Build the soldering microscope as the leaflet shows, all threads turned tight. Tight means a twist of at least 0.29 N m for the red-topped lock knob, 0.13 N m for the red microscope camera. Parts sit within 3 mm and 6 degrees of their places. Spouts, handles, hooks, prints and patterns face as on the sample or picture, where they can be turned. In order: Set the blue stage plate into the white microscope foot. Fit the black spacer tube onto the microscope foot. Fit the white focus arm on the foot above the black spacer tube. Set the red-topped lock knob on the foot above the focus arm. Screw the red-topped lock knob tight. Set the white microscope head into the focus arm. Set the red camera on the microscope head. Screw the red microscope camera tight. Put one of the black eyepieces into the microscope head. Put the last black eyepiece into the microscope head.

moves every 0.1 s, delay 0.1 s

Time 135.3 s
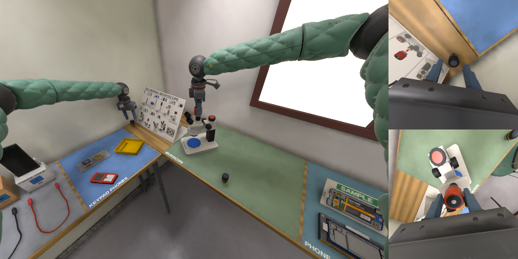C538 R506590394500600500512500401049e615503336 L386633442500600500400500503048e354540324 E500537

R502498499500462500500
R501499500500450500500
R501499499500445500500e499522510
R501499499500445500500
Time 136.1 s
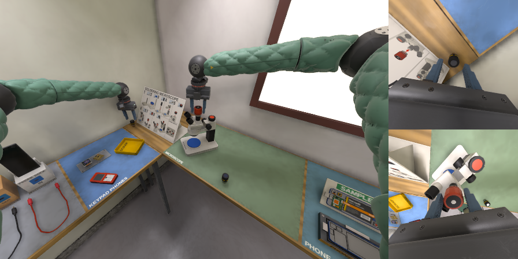C538 R506589394500600500600500492049e620515339 L386633442500600500400500503048e354540324 E500537

R501499499500456501500e498516507
R501498499500470501487
R501498498500493500500
R501499498500514500500
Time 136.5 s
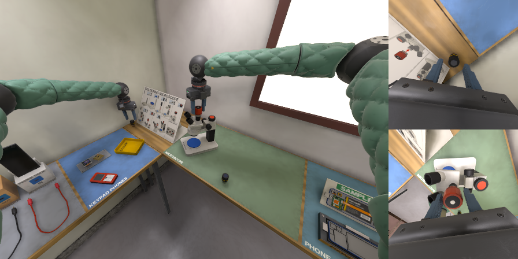C538 R506589394500600500584500554043e621520340 L386633442500600500400500503048e354540324 E500537

R501499499500532500500
R501499499500542500500e491494502
R501499499500545500500
R501499499500546500500
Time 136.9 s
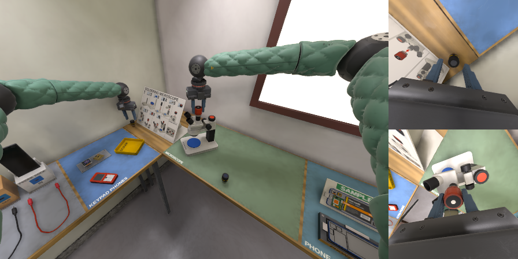C538 R506589394500600500599500517040e620517340 L386633442500600500400500503048e354540324 E500537

R501499499500547501500
R501499499500492500500e495507505
hold
hold
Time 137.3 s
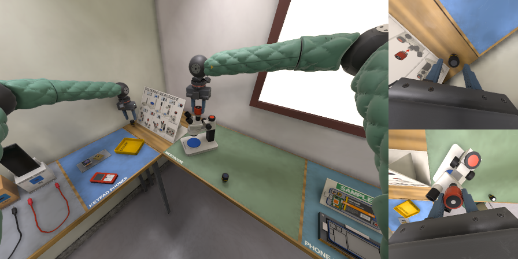C538 R506589394500600500597500477040e619514339 L386633443500600500400500503048e354540324 E500537

hold
hold
R502501497500500500504
R502503498499501500500 L501498498
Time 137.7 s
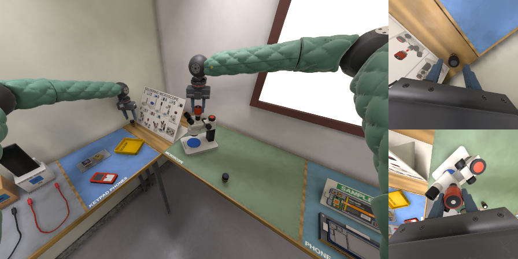C538 R506589394500600500599500489040e620514339 L386633442500600500400500503048e354540324 E500537

R501505498499502500500
R501506498499503500500
R501507498499505500500
R501507498500507500500
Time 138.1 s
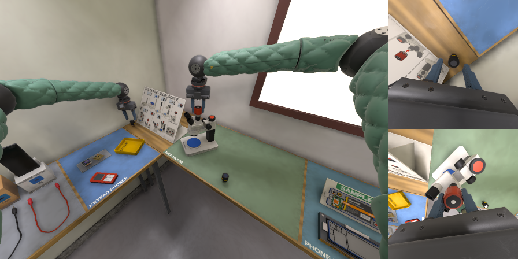C538 R506589395500600500599500486040e619514340 L386633442500600500400500503048e354540324 E500537

R501507498500508501500
R501507498500509500500
R501507498500509500500
R501507498500509501500
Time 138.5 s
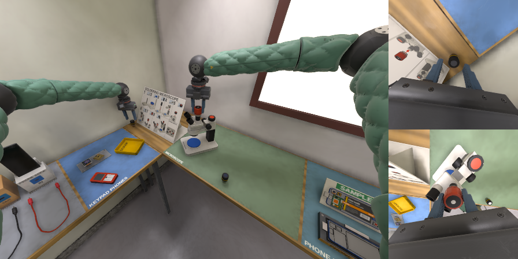C538 R506589395500600500597500476040e619514340 L386633443500600500400500503048e354540325 E500537

R502507499500507500500
R501507499500505500500
R501507499500504501500
R501507499500503501500
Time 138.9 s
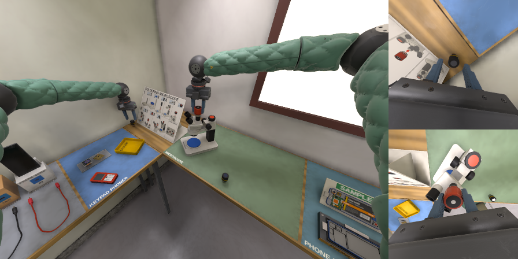C538 R506589395500600500594500466040e619513340 L386633443500600500400500503048e354540325 E500537

R501507500500503500500
R501507500500504500500
R501499499500499500500
hold
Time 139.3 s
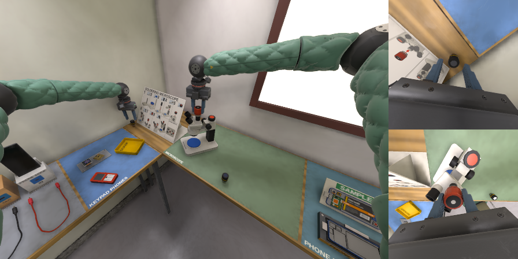C538 R506589395500600500593500462040e619513340 L386633443500600500400500503048e354540325 E500537

hold
hold
hold
R501503499501501501500
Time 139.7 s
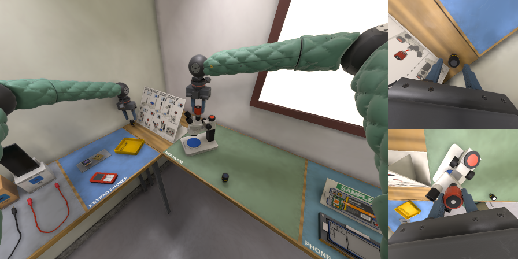C538 R506589394501600500593499464040e619513339 L386633442500600500400500503048e354540324 E500537

R501505499501502501500
R501506499501505501500
R500506500501506501500
R500506500501504501500
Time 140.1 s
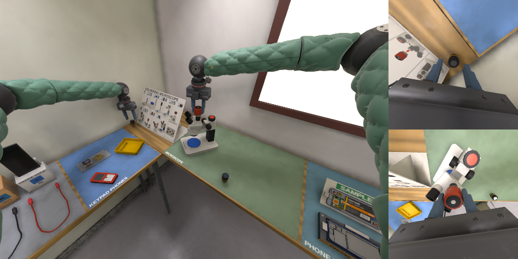C538 R506589394500600500592500461040e619513339 L386633443500600500400500503048e354540324 E500537

hold
hold
R501506501501505501500
R501506501501508501500
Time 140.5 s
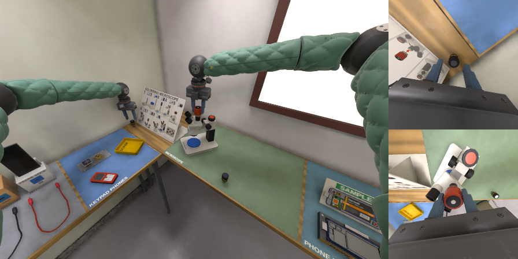C538 R506589394500600500591500458040e619513340 L386633443500600500400500503048e354540325 E500537

R501506501501507501500
hold
hold
R500503501
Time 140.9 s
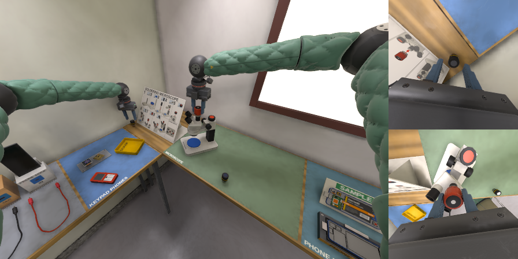C538 R506589394500600499588499452040e619513340 L386633443500600500400500503048e354540325 E500537

R500500501502501501513
R500499501
hold
hold
hold
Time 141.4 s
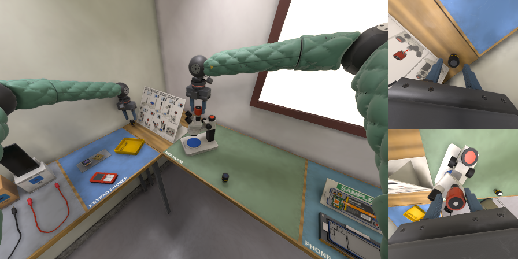C538 R506589394500600500588500452053e619512338 L386633442500600500400500503048e354540324 E500537

R502496498 L501497498500502500500
R502493499 L501498499500504500500
R501485499 L501499499500508500500
R502477499 L501499499500514500500
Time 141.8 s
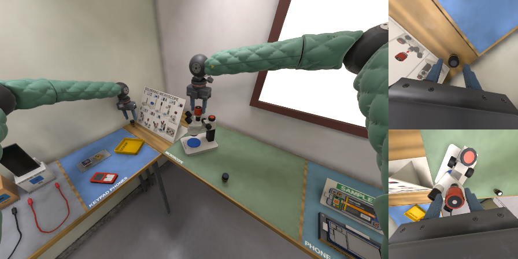C538 R506588394499600501587501452053e620512338 L386633442500600500400500506048e354540324 E500537

R507467498 L500499499500520500500
R515461498e504488493 L500498499500525500500e509509509
R529465497 L501498499500527500500
R541471496 L502497500501529501500
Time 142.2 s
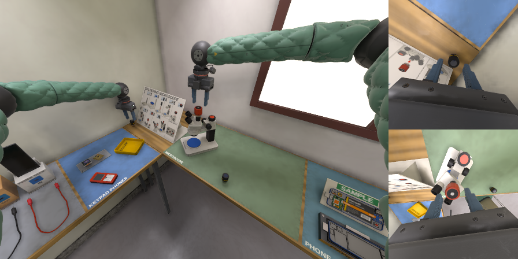C538 R509576394499600501587501452053e622507334 L386633442500600499406501534048e353542323 E500537

R543481496 L501499499501529501500e508509508
R539485498 L500499500500529500500
R528490498 L500499500500527500500
R518493498 L499499500500523500500
